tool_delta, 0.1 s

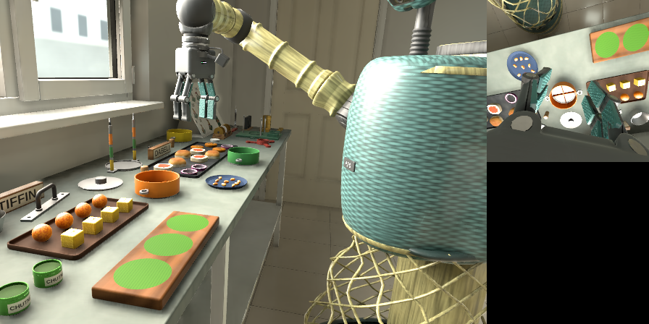R -111 99 852, 1 100 0, -67 1 -74, 67. Camera 331, 1 24 97, 100 -5 0

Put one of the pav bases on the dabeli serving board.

R447483524500500523500
